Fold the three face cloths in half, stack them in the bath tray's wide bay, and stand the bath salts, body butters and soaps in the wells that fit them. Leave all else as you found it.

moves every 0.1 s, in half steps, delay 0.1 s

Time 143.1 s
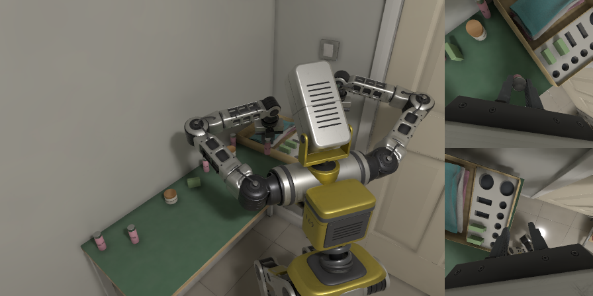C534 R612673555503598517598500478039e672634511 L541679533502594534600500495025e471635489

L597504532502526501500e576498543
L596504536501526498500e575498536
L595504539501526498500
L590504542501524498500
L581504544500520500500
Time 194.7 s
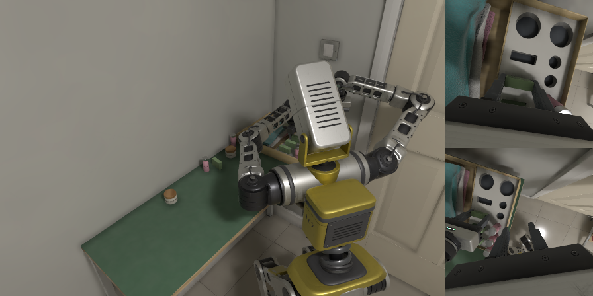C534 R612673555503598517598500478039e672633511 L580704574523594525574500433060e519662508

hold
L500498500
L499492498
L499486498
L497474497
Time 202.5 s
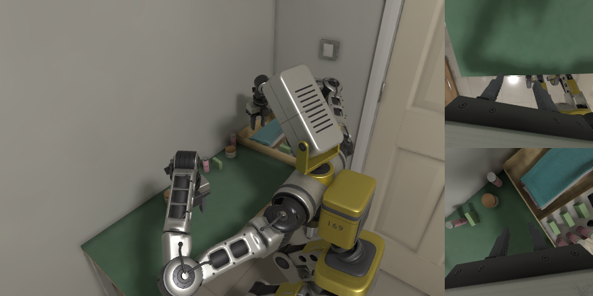C534 R530673555492598516590500543039e604633557 L467673425495600507584500555061e467651357

E401497
E436498
hold
hold
hold
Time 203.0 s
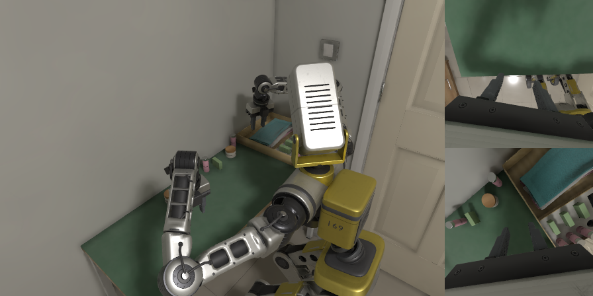C534 R530673555492598516590500543039e604633557 L467673425495600507584500555061e467651357

hold
hold
hold
R494500496
R487500487502498500500
R475500477
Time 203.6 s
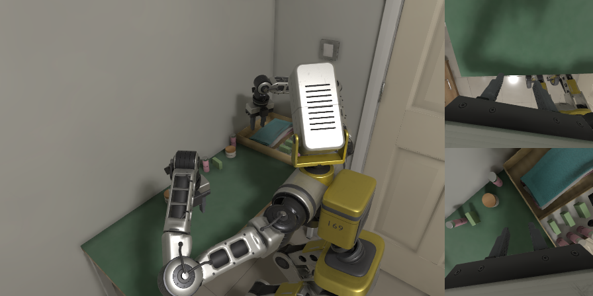C534 R529673555492598516590500543039e604633557 L467673425495600507584500555061e467651357

R462502468502496502500
R446504457504494504500
R435506448506492504497
R423512444506490502500e423474484
R415518445506490504500
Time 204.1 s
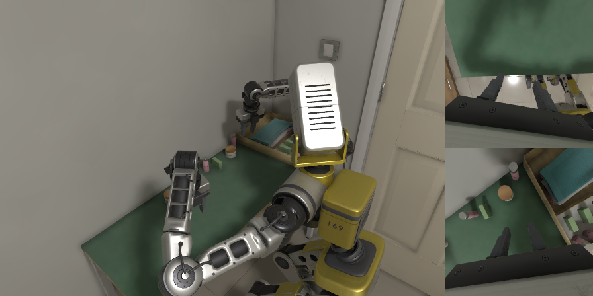C534 R516674544489598519588500548036e592629556 L467673425495600507584500555061e467651357

R414524453508488506500
R416530462510486507495
R421536476510486507500
R430542492510486507500
R447546509508488504500
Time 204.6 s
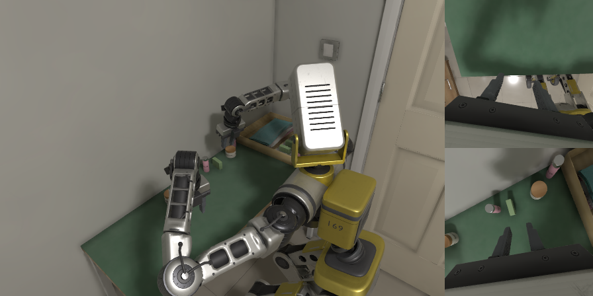C534 R494682534482595525581500558031e571627550 L467673425495600507584500555061e467651357

R461546520504492504500
R473542523
R483538521e490514501
R489530517
R491522516502500500500
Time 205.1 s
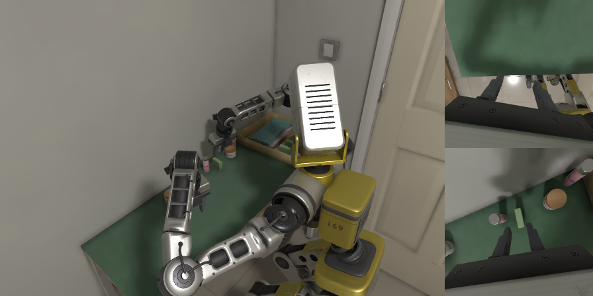C534 R485693538479594527579500562031e564633550 L467673425495600507584500555061e467651357

R495516510
R498510506
hold
hold
hold
R498504500
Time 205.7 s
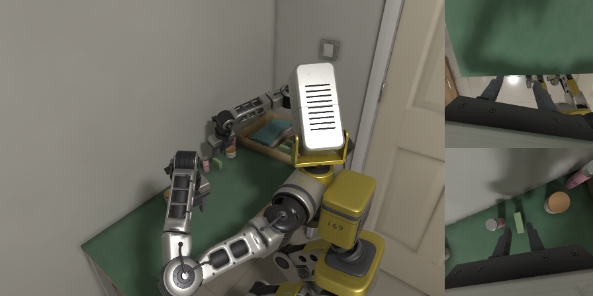C534 R484696540479594527579499562031e563634550 L467673425495600507584500555061e467651357

R496510504
R496520506
R496528508
R494534508
R494534508
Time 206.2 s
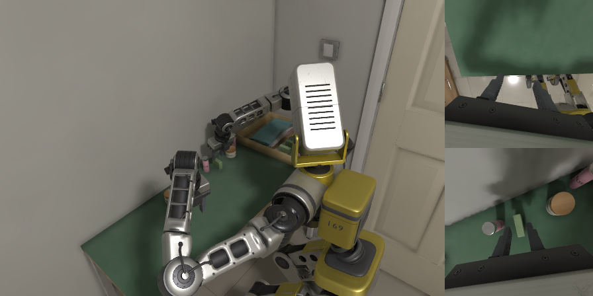C534 R483702542479594527579499562031e561637550 L467673425495600507584500555061e467651357

R496532504498500502500
R498528504
R500522502
R500518502
R498512500
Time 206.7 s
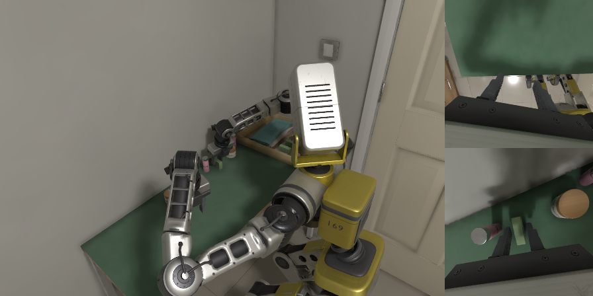C534 R482709543479594526579501562031e561641551 L467673425495600507584500555061e467651357

R498506500
R500502500
R500502500500500500494
hold
R500500500500500500494
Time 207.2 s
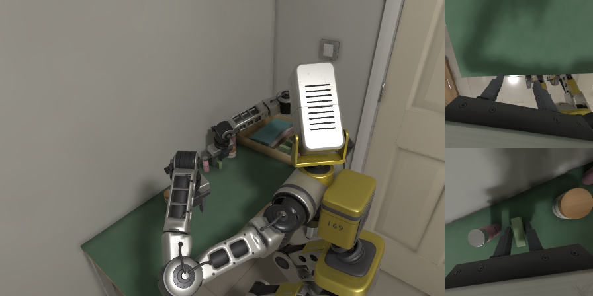C534 R482710543479594526579501562025e560642551 L467673425495600507584500555061e467651357

R500498500500500500494
R500498500500500500494
R500500500500500500494
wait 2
R500500500500502500494
hold
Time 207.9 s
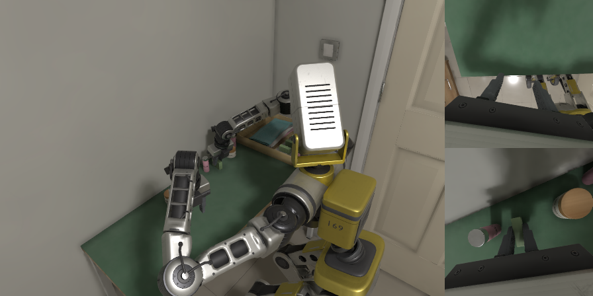C534 R482710543479594526579501562017e560642551 L467673425495600507584500555061e467651357

hold
R500498500
R500490500e500486498 L500490500e500490500
R500474500e500470498 L500474500e500474500
R500458500e500460500 L500458500e498462502
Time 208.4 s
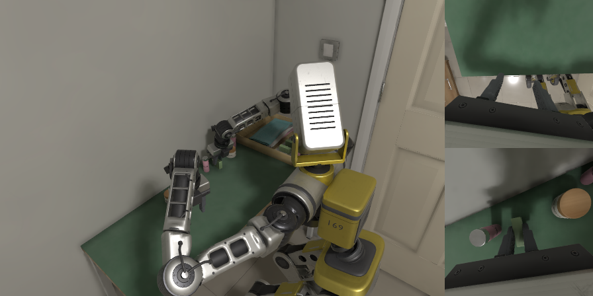C534 R482709543479594527579500561017e560640551 L467671425495600507584500555061e467650357

R500448500e500454500 L500450500e498456504
R500448500e502454500 L500450500e498454502
R500456500e500456500 L500456500e500456500
R500470500e498462500 L500470500e502460496
R500488500 L500486500e502480494
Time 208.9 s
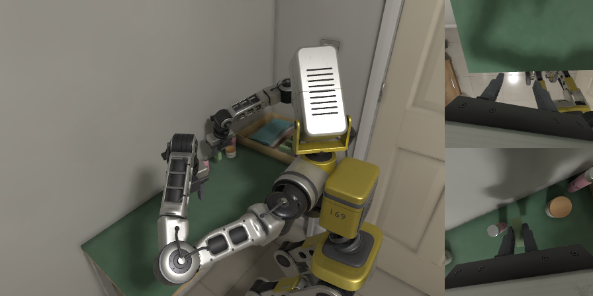C534 R482696543479594527579501561017e560629551 L467658425495600507584500555061e466639358

R500498500 Le502492498
hold
hold
hold
R504496500500502500500
